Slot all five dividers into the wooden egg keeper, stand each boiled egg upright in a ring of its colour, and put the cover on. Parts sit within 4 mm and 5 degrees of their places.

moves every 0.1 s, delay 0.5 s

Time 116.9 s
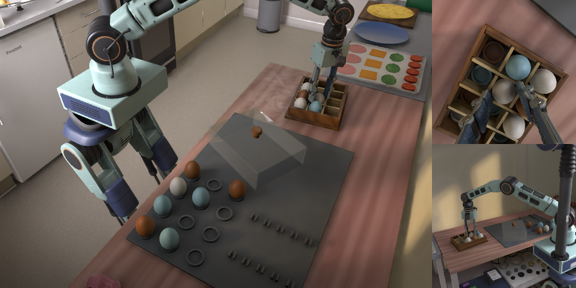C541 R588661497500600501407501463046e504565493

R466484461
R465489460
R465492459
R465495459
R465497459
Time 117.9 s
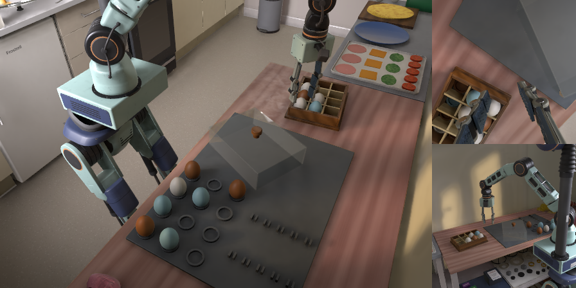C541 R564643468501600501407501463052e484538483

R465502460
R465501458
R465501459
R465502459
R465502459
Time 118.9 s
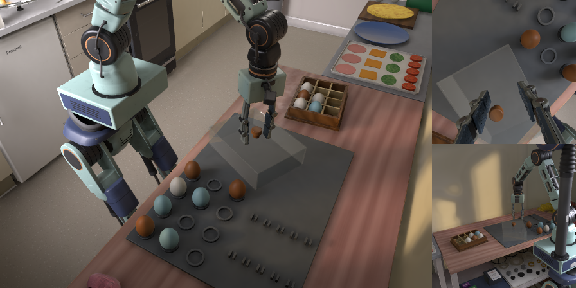C541 R526644422501600501407501463052e465526466

R466503459
R465503458
R465505459
R465505459
R466507460
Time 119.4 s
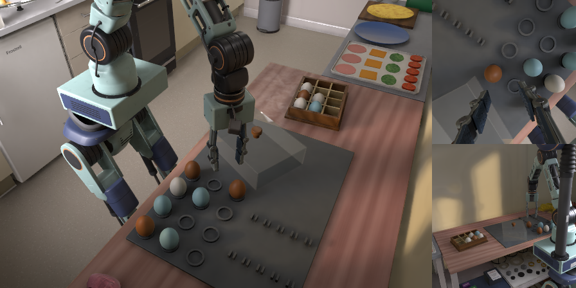C541 R506645399500600501407501463052e461526457

R467509461e501513476
R473511468e502512479
R482512479e500509484
R491509490
hold
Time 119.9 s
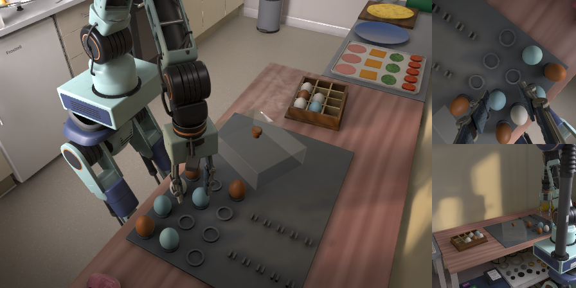C541 R485647374500600501407501463052e458531441

hold
R501500500
hold
R500505500
R500512500
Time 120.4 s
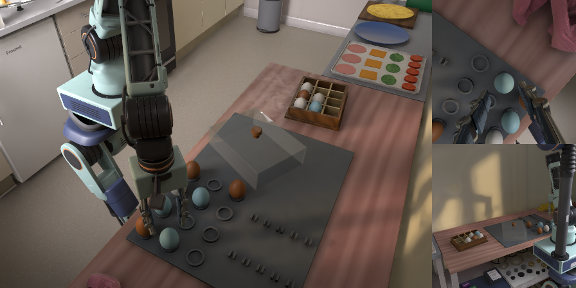C541 R475652362500600501407501463052e459535434

R500517499
R500517499
R500513500
R500509500
R500505500
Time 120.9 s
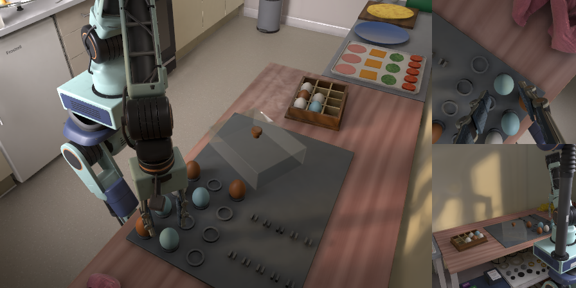C541 R475654361500600500407500463052e459536433

R500502500
hold
R500500500500500500484
hold
hold
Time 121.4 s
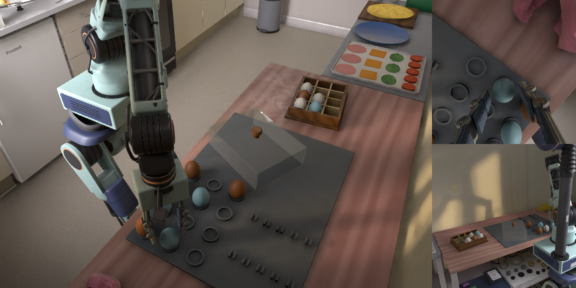C541 R475661361500600500407500463052e461539430

hold
hold
hold
R501491500
R502481502
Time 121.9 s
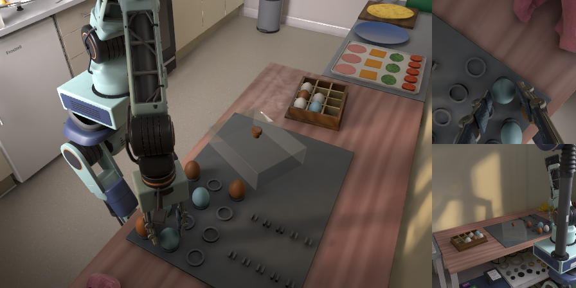C541 R475662361500600500407500463039e461539430

R507469510
R513462520
R520465530
R526472537
R529479541
R530484543
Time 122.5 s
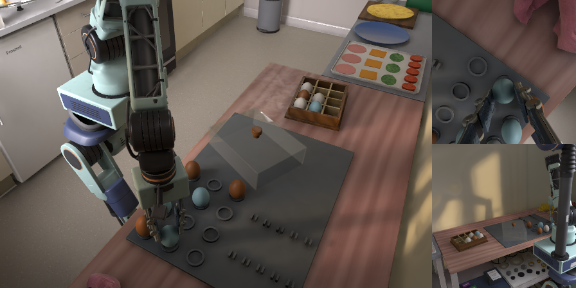C541 R476656362500600500407500463038e459535435

R530488544
R530491544
R531493544
R532495545
R531496545
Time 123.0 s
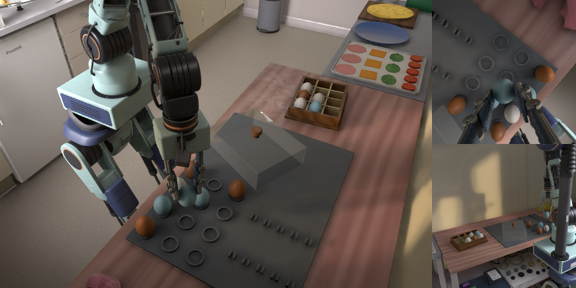C541 R489640381500600500407500463038e456525452

R531497544
R531498545
R531498544
R531498544
R532498545
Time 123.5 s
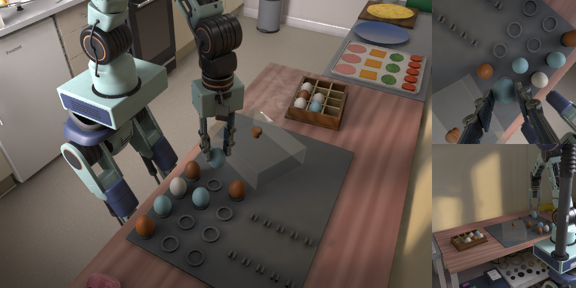C541 R504636404500600500407500463038e454522462

R531498545
R531498545
R532499545
R532499545
R531498544
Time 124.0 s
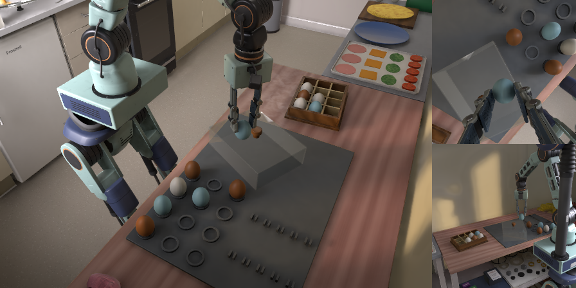C541 R521635428500600500407500463038e456521469

R531498544
R532498545
R531498545
R531499545e520513518
R532499545e521515520
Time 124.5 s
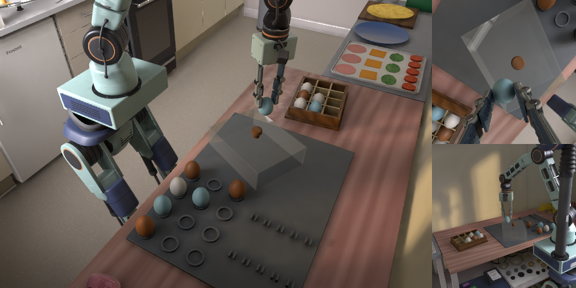C541 R538634454499600500407499463038e463524476

R532500545
R531501544
R531503545
R531504545
R532506545
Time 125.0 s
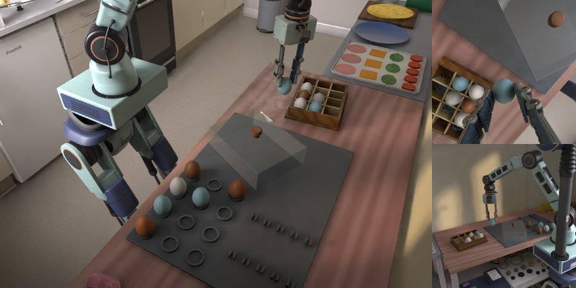C541 R557633481499600500407499463038e476532486

R531509544
R529515543
R526520537501500498500
R518520524
R509517510
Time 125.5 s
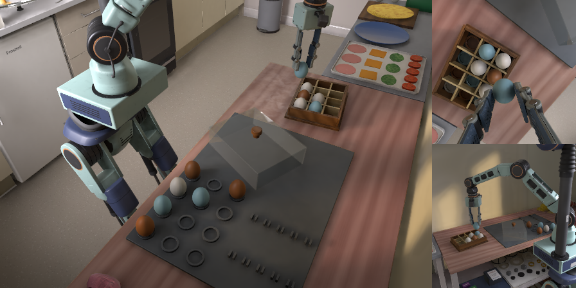C541 R573634506499600500407499463038e491547497

R503509502
hold
hold
R500499500
R500501500
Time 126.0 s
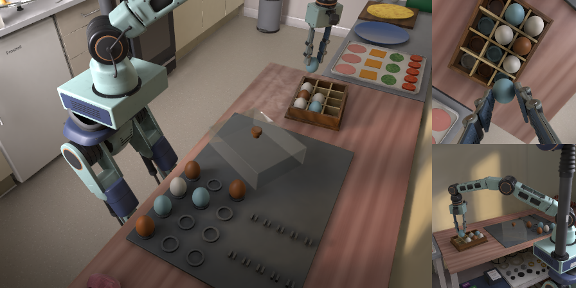C541 R586644525500600500407500463038e501565504

R500511500
R500521500
R500526500
R500525500
R500520500
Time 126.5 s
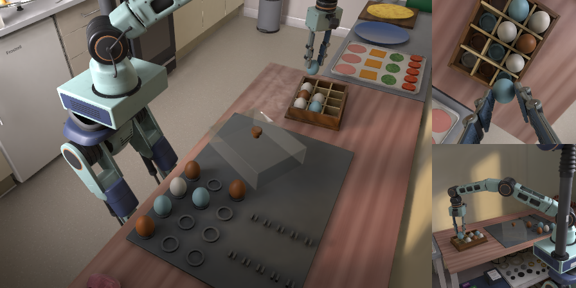C541 R586645525500600501407501463038e501565504

R500515501
R499511500
R500508500
hold
hold
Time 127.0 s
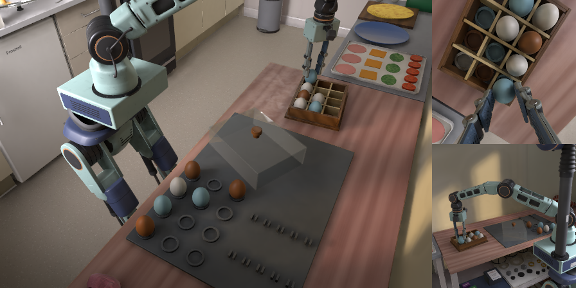C541 R586656525500600501407501463038e502567504

hold
R500500500500500500508
hold
hold
hold
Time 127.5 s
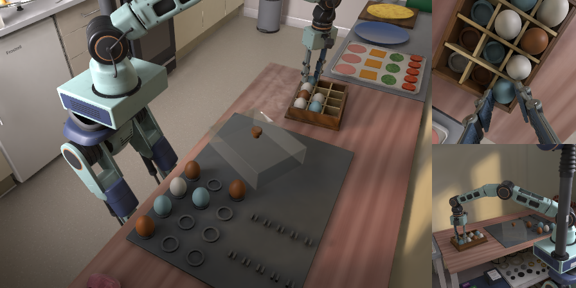C541 R586661525500600501407501463038e503569505

R500496500
R499488500
R494479493
R486472480
R478472468500500500506
R472479461
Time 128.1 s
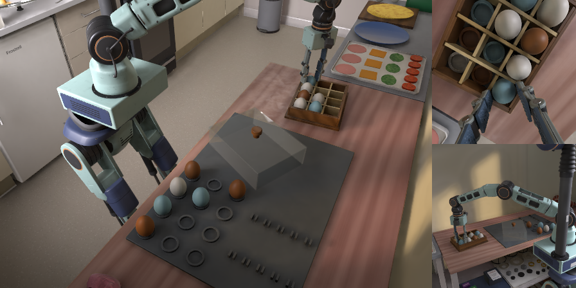C541 R586661525500600501407501463046e503569505

R470487458
R469491458
R468493457
R468494456
R468496456
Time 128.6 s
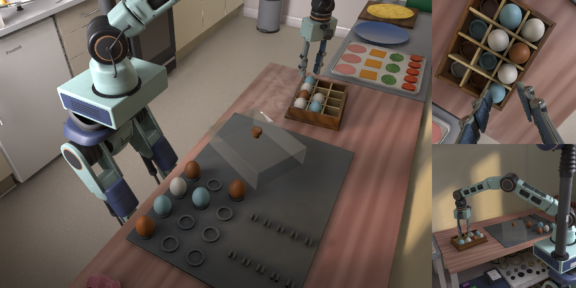C541 R581650517501600501407501463047e497556501

R468497456
R469498456
R469499456499500501500
R469499456
R468499456
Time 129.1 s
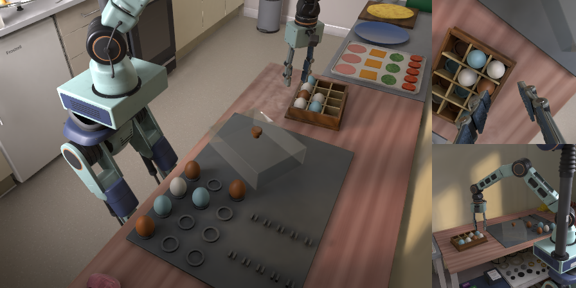C541 R564645494501600501407502463052e483538490

R469499457
R469500457
R468500457
R468499456500500501500
R469499456
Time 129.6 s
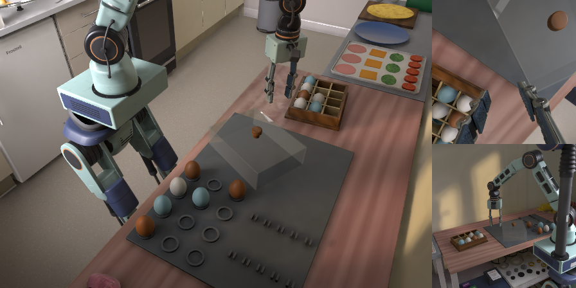C541 R545643467501600501407501463052e469527479

R469500457
R468501456
R468501456
R469502457
R469503456
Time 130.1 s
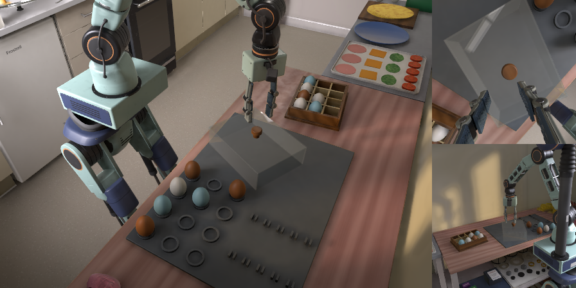C541 R528643443501600501407501463052e461523471

R469504456499500501500
R468505456
R470508459
R471513460
R477515468
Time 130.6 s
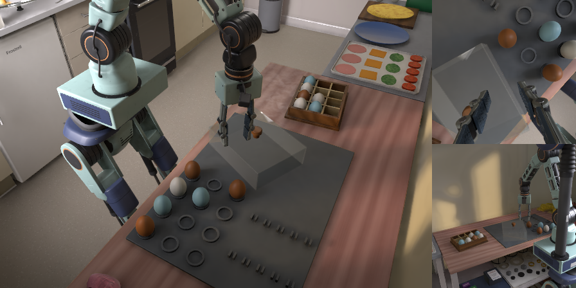C541 R511644418501600501407501463052e456522463

R486515480
R494512491
hold
hold
hold
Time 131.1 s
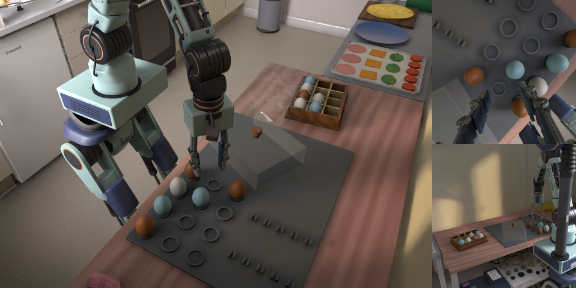C541 R496648397500600501407500463052e457525455

hold
R500508500
R499516500
R500518499
R500515499
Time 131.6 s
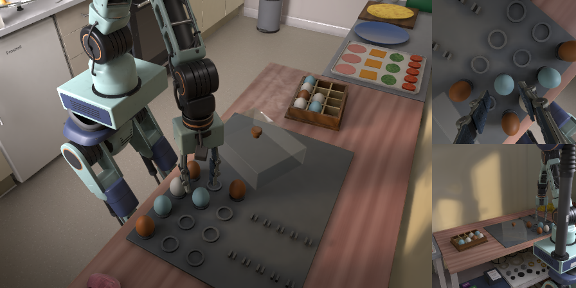C541 R492653391500600500407500463052e458527451

R500511501e507505498
R500507501
hold
R500501499
R500501500500500500484
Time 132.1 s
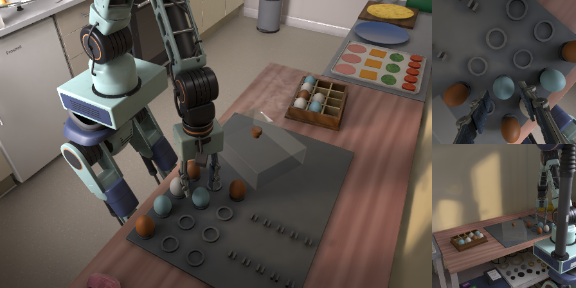C541 R492658391500600500407500463052e461529448

R500500500
hold
hold
R500500500
hold
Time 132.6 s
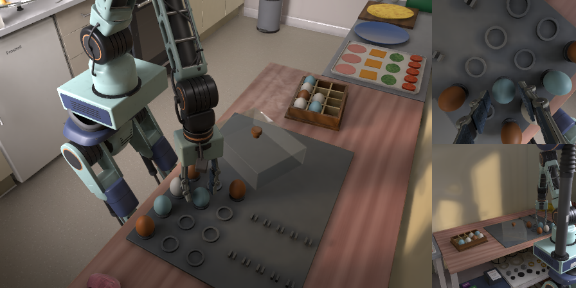C541 R492662391500600500407500463052e463530447

hold
R500492500
R501482501
R505469506
R511460513
R519460522
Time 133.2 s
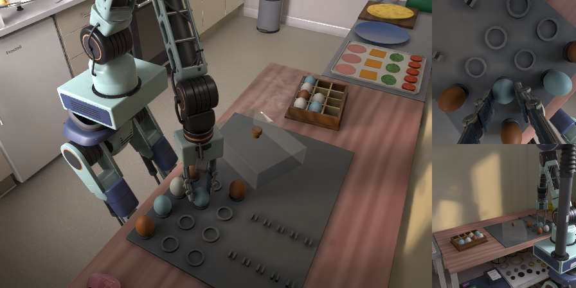C541 R492662391500600500407500463038e463530447

R526466528
R530475533
R533480537
R534485539
R535490539
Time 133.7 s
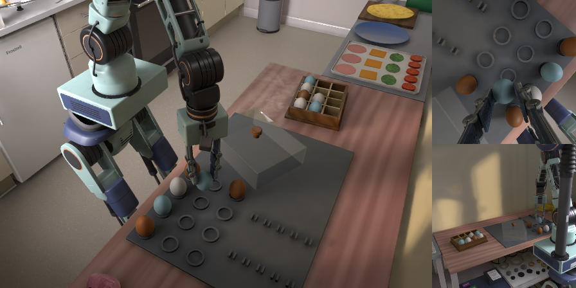C541 R495647395500600500407500463038e458526454

R536494540
R535496540
R535497540
R536498540
R535500540
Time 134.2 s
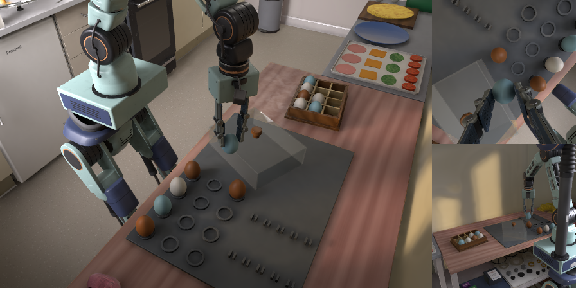C541 R512635415500600500407500463038e454522465

R535501539
R536501540
R536501540
R535502540
R535502539
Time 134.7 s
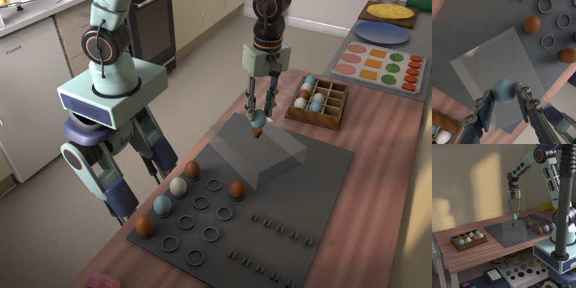C541 R532633437499600500407499463038e460523471

R535502540
R536502540
R535502539
R535503540
R535504540
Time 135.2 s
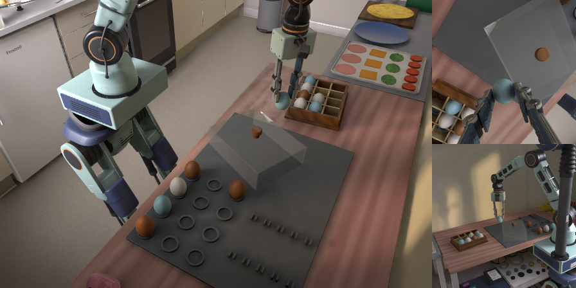C541 R551634460499600500407499463038e471528476

R535505539
R535507539
R535509539500500498500
R534512538
R531515534
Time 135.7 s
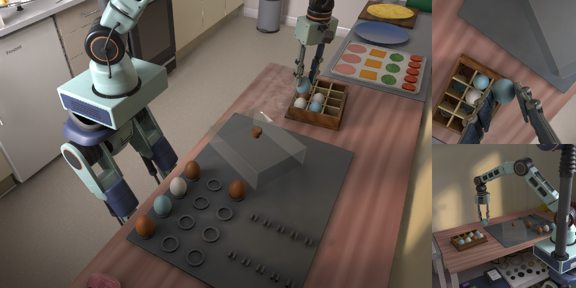C541 R570635482499600500407499462038e485539484

R522516523501500499500
R512514512
R504506504
R501502502
hold
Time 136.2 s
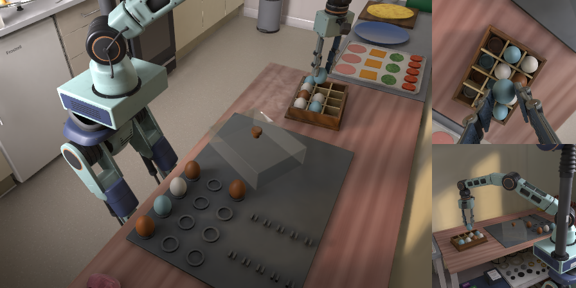C541 R588640504500600500407500462038e500558493

hold
R501510500
R501521500
R501527500
R500525500
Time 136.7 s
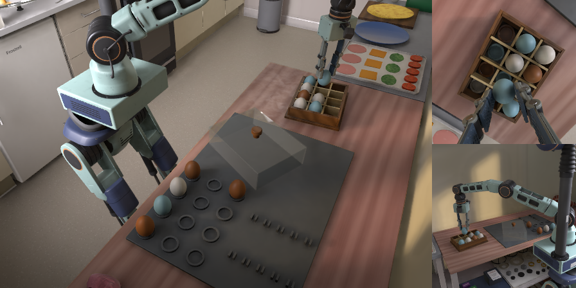C541 R593645509500600501407500462038e506570495

R500521500
R500515500
R500511500
R500507500
R500503500
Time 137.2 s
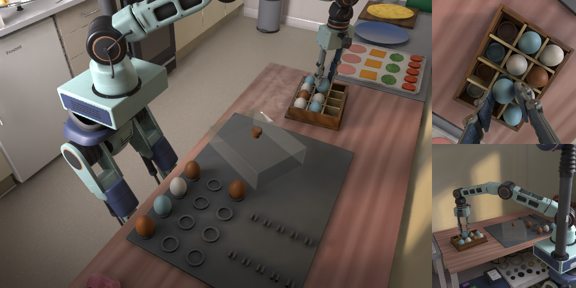C541 R593656509500600501407500462038e507573495

hold
hold
R500500500500500500508
hold
hold
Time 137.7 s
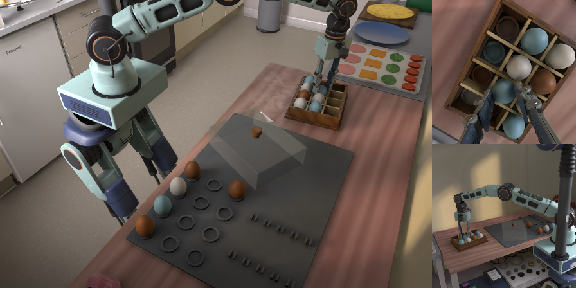C541 R593661509500600501407501463038e507574496

hold
R500496500
R500488500
R495479493
R487472482
R479472470500500500506
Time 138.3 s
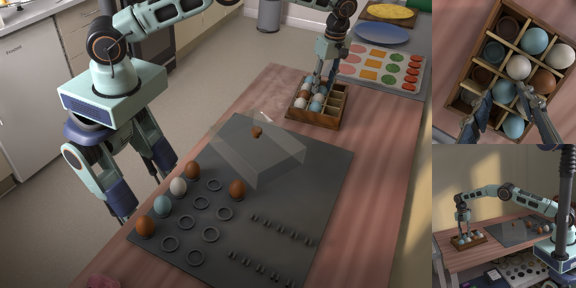C541 R593661509500600501407501462046e507574496

R473479463
R471487459500500501500
R470490459
R469492457
R469494457e479475487
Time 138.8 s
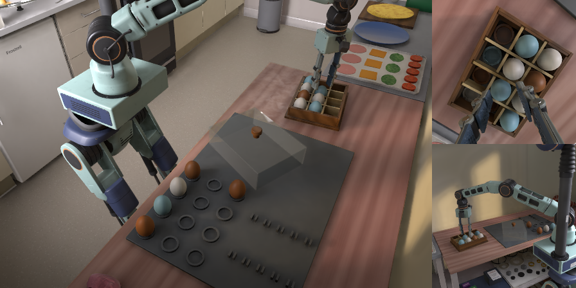C541 R589651503501600501407501462046e502561493

R470496458
R470497458
R470497458
R469498457
R469499457
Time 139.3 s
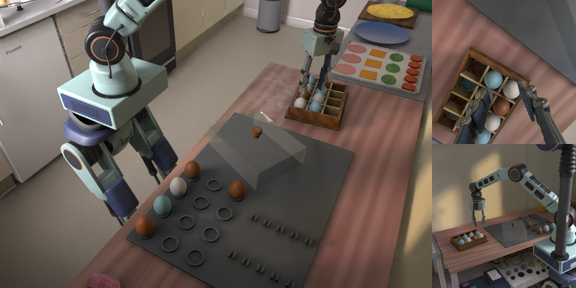C541 R575645483501600501407501463052e492546485

R469499457
R470500458
R470500459
R469501458
R469501457
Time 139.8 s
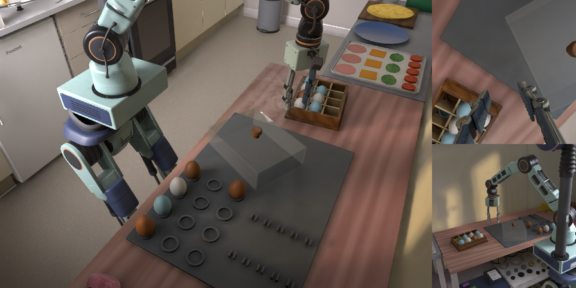C541 R559643459501600501407501463052e481535476

R470502457
R470502457
R470504458
R469506458
R471509459
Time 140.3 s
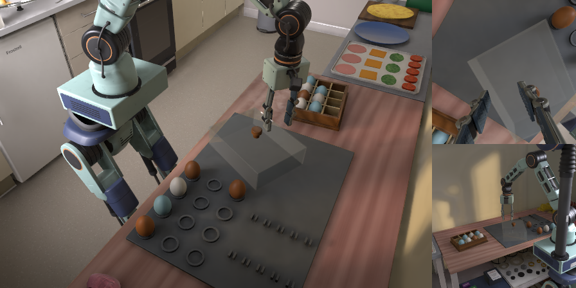C541 R542643436501600501407501462052e472530468

R473512461499500501500
R478515470
R487515482
R494511492
R498505498
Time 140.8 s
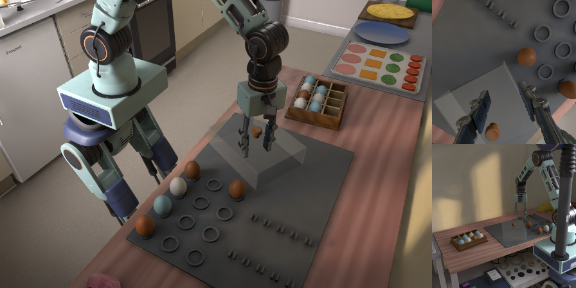C541 R525645412501600501407501462052e467529459

R500501500
hold
hold
R500508501
R500516501
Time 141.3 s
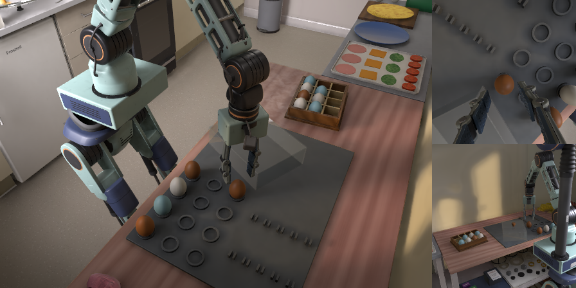C541 R516652398500600500407500463052e468531451

R500518501
R500515500
R500511500
R500507500
R500503500
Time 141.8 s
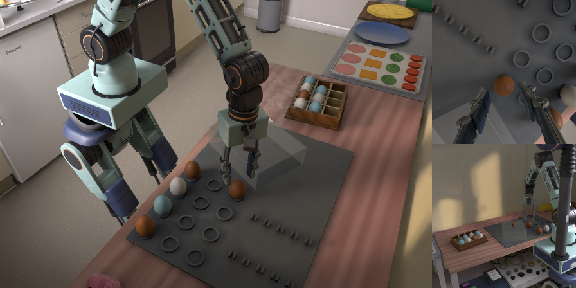C541 R516654398500600500407500463052e468532451

R500501500
hold
R500500500500500500484
hold
hold
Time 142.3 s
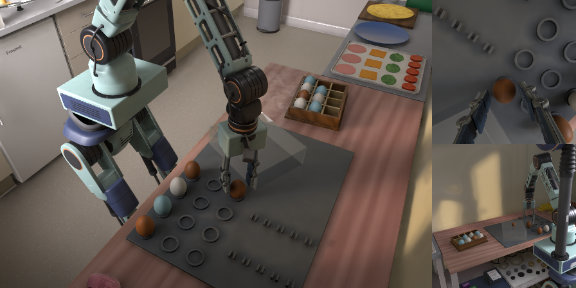C541 R516661398500600500407500462052e471534449

hold
hold
hold
hold
hold
R500492500
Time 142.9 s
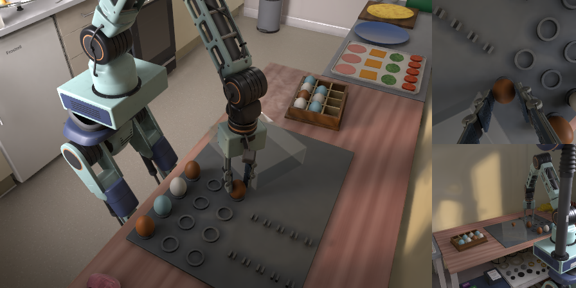C541 R516662398500600500407500462038e471535449

R501481501
R506467506
R513459513
R522462522
R530470530
R535480535
R537488537
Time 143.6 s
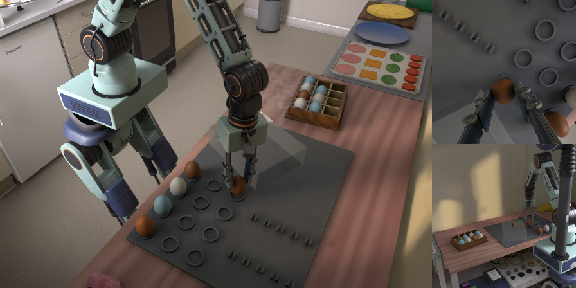C541 R516656399500600500407500463038e470533450

R538495539
R538499539
R539501539
R539502539
R538502538
